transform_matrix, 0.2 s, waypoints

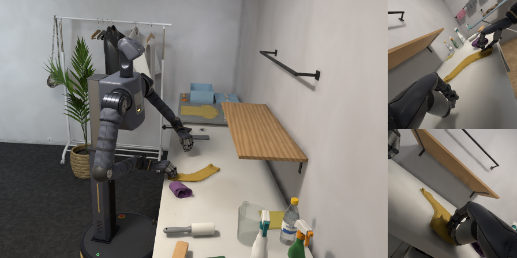R 335 -58 126, 64 12 -76, 74 13 66, 0, tips 16 44 121, 21 55 124, 4 58 124, -13 55 122, -28 57 109. L 350 240 156, 26 -29 -92, -63 68 -39, 0, tips 10 -43 121, 21 -48 125, 3 -52 126, -13 -51 122, -27 -53 109. Base. Camera 683 -1699 1042, -14 93 -35, 98 17 6
right matrix: -0.177 0.744 0.645 0.335 0.984 0.134 0.116 -0.058 0.000 0.655 -0.756 0.126; gripper: 0.000; thumb: 0.016 0.044 0.121; index: 0.021 0.055 0.124; middle: 0.004 0.058 0.124; ring: -0.013 0.055 0.122; little: -0.028 0.057 0.109
left matrix: -0.734 -0.628 0.261 0.350 -0.680 0.676 -0.286 0.240 0.003 -0.387 -0.922 0.156; gripper: 0.000; thumb: 0.010 -0.043 0.121; index: 0.021 -0.048 0.125; middle: 0.003 -0.052 0.126; ring: -0.013 -0.051 0.122; little: -0.027 -0.053 0.109
base: 0.000 0.000 0.000

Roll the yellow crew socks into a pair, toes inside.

right matrix: -0.173 0.787 0.593 0.335 0.985 0.142 0.100 -0.058 -0.005 0.601 -0.799 0.126; thumb: 0.020 0.073 0.104; index: 0.020 0.038 0.116; middle: 0.005 0.050 0.120
left matrix: -0.735 -0.626 0.260 0.350 -0.678 0.676 -0.289 0.238 0.005 -0.389 -0.921 0.156; thumb: 0.009 -0.043 0.120; index: 0.021 -0.047 0.124; middle: 0.003 -0.050 0.125
